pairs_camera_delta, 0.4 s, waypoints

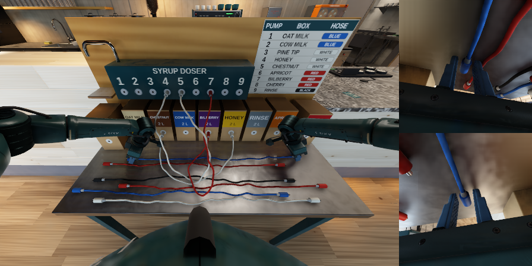R 446 105 619, 51 65 57, -2 -65 76, 26. L -304 115 608, -50 65 57, 1 67 -74, 26. Base. Head 0 41. Camera 1303, 0 -75 -66

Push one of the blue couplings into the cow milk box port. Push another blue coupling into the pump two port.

R: position x=+0 y=+2 z=+1 rotation rx=+0.2 ry=-0.3 rz=+0.3 grip=-26 | L: position x=+0 y=+1 z=+1 rotation rx=+0.1 ry=+0.1 rz=-0.1 grip=-26 | base forward=+0 left=+0 turn_left=+0.0
